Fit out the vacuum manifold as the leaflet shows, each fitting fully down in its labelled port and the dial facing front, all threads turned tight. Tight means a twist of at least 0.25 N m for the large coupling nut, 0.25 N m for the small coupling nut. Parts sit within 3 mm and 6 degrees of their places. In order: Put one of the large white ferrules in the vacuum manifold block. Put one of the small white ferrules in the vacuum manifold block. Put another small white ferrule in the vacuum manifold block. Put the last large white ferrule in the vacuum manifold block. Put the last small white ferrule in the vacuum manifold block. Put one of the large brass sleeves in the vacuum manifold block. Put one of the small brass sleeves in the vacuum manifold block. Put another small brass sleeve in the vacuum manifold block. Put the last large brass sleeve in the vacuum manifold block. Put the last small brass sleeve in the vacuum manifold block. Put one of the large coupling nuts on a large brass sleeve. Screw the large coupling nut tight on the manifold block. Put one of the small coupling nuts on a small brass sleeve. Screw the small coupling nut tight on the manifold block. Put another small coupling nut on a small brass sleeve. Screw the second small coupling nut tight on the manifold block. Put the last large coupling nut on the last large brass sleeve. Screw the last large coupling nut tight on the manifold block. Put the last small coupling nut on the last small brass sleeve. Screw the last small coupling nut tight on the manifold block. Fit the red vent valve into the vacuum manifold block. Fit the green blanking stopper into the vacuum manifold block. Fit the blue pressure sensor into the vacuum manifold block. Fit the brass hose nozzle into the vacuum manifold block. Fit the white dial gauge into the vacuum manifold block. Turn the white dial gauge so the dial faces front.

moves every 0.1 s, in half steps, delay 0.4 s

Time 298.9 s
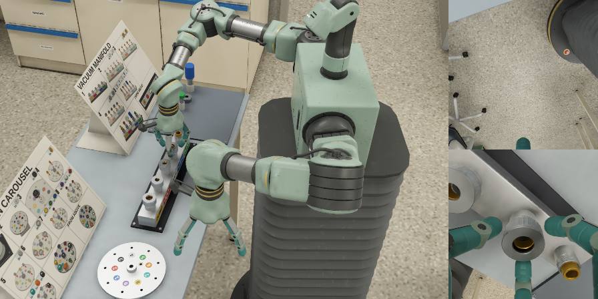C543 R458813593500600501494499600047t500469646i528516646m473516647e488731653 L492758460500600500501500600142t500582647i571459647m429459647e547675422

R502498500500358500500t500504500i497498500m504498500
R502498502500358498500t500505500i496498500m505497500
R502498502500366500500t500505500
R502498502500402500500t500505500i496498500m504497500
R504496502500452500500t500500499i496498500
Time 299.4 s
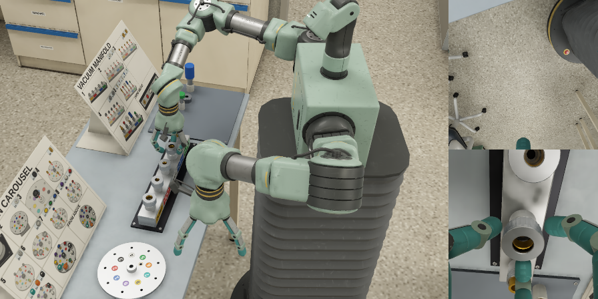C543 R458813593500600500415500552047t500469646i528516646m473516647e486725651 L492758460500600500501500600142t500582647i571459647m429459647e547675422

R502498502500524500500t500504498i495497498m506497497
R502498502500584500500t500512495i486492493m517492492
R502498502500624500500t500518493i480488489m522489488
R502498500500642500500t500514495i482491492m518490492
R502496500500650502500t500514495m518490492
